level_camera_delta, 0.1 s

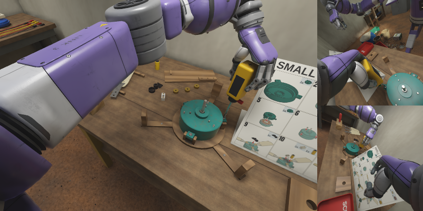R 478 169 55, 0 100 0, -34 0 94, 16, tips 17 25 106, 17 69 108, 6 44 74, -10 40 66. L 236 270 343, -4 100 -5, -54 2 84, 36, tips 15 -19 125, 22 -70 126, 4 -70 125, -12 -66 122. Base. Head 32 47. Camera 491, 0 73 68, 100 0 0

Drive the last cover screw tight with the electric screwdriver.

R500500500500500500501t500500500i500500500m500500500r500500500 L500502500499504500485t502471492i499516496m500508498r500503499 B500500500
